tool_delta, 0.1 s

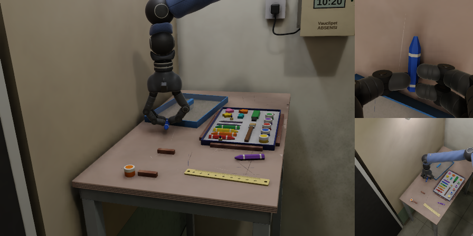R -56 411 1152, 0 100 -1, -100 0 4, 7, tips 0 -16 158, 15 13 160, -15 13 160. Base. Camera 437, -2 32 95, 100 5 0

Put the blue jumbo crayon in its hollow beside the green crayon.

R497450478500503461493t500505498i500496498m500496498 B500500500
